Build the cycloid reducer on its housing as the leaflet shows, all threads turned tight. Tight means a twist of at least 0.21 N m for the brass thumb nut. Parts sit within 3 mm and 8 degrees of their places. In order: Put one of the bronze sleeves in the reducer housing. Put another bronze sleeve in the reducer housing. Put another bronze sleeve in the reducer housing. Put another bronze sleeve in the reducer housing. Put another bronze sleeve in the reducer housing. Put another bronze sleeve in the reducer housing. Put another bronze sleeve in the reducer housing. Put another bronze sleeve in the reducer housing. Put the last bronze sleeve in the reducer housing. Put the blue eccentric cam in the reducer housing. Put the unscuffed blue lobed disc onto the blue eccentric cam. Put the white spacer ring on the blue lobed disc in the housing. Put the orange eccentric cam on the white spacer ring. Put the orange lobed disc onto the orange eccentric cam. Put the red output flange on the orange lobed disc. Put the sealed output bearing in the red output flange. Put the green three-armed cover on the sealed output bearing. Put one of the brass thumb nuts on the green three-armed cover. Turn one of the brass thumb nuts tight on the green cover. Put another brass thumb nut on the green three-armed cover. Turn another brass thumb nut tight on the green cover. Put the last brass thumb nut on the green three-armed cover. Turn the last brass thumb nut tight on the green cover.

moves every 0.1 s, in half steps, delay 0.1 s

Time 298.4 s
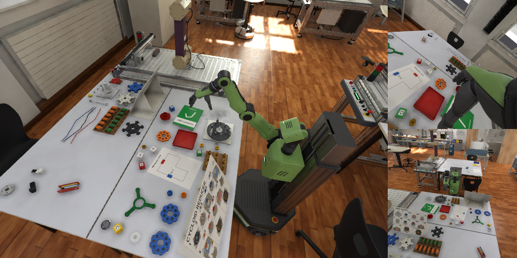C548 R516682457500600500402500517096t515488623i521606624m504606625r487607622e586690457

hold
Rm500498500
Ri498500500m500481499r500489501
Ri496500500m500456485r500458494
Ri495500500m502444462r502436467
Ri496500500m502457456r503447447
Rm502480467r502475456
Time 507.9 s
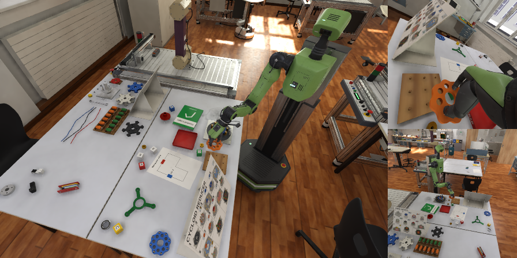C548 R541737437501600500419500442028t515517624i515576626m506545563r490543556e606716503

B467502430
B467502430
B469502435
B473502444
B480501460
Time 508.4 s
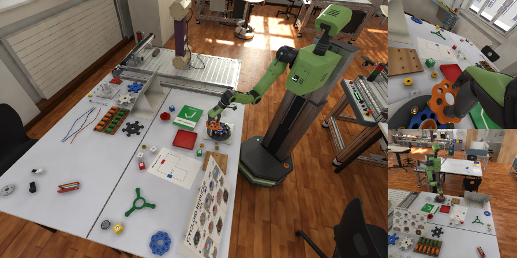C548 R542736482500600499407500462028t515517624i515576626m506545563r490543556e620716530

B489501478
R496500495
R494502494
hold
hold
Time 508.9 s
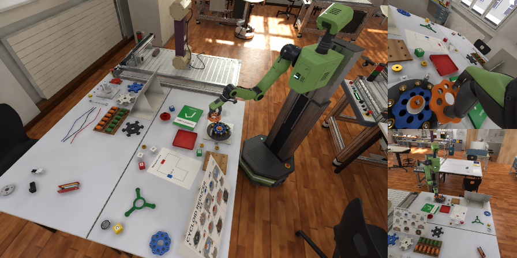C548 R544736496500600499405500470028t515517624i515576626m506545563r490543556e626716538

hold
hold
hold
R513504484500492500500
R527510467500484500500
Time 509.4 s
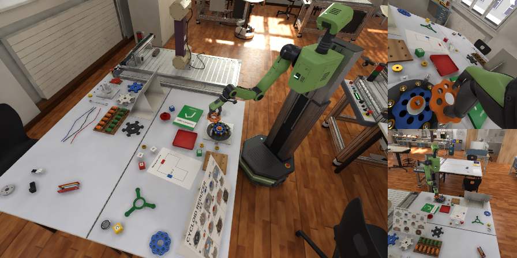C548 R544736495500600499405500469028t515517624i515576626m506545563r490543556e626716538

R543520447500476500500
R548530438500472500500
R541538448500476500500
R528538466500484500500
R514524483500492500500
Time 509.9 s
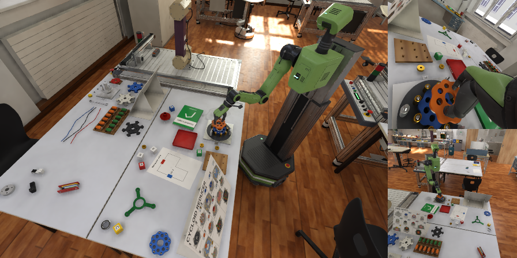C548 R554742484500600500412500452028t515517624i515576626m506545563r490543556e634718531

hold
hold
R501500498
hold
R502504501
R501508503501500498500
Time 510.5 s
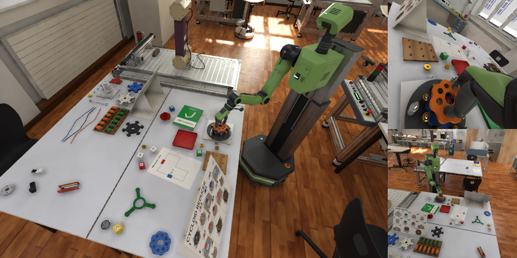C548 R555746482500600499414500449028t515517624i515576626m506545563r490543556e636719530

R501516503
R500522500
R500528500
R500524500
R500514500
